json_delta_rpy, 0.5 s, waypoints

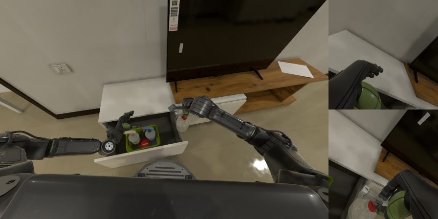R 437 -97 614, 0 0 -100, 100 8 0, 14, tips 13 27 125, 17 55 126, 4 56 126, -12 56 121, -28 50 110. L 427 193 539, 54 -77 -34, -82 -57 1, 96, tips 15 10 123, 21 -104 125, 4 -105 125, -12 -105 122, -28 -103 103. Base. Camera 92 5 1138, 57 2 -82, 4 -100 0

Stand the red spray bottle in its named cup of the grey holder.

{"right": {"position": {"x": -0.3, "y": -0.5, "z": 1.0}, "rotation": {"roll": -0.1, "pitch": 0.0, "yaw": 0.0}, "grip": 0.00, "thumb": {"thumb_x": 1.8, "thumb_y": 24.3, "thumb_z": -7.8}, "index": {"index_x": 2.8, "index_y": -18.7, "index_z": -8.0}, "middle": {"middle_x": 0.4, "middle_y": -5.4, "middle_z": -2.4}, "ring": {"ring_x": 0.1, "ring_y": -0.8, "ring_z": -0.3}, "little": {"little_x": 0.1, "little_y": 0.0, "little_z": 0.0}}, "left": {"position": {"x": 0.0, "y": -0.6, "z": 0.3}, "rotation": {"roll": 0.1, "pitch": 0.0, "yaw": 0.0}, "thumb": {"thumb_x": -0.2, "thumb_y": 0.0, "thumb_z": 0.0}, "index": {"index_x": 0.8, "index_y": -0.6, "index_z": -0.2}, "middle": {"middle_x": 0.0, "middle_y": -0.4, "middle_z": 0.1}, "ring": {"ring_x": 0.1, "ring_y": -0.1, "ring_z": 0.0}, "little": {"little_x": 0.0, "little_y": -0.2, "little_z": 0.1}}, "base": {"forward": -29.8, "left": 56.9, "turn_left": 9.2}}
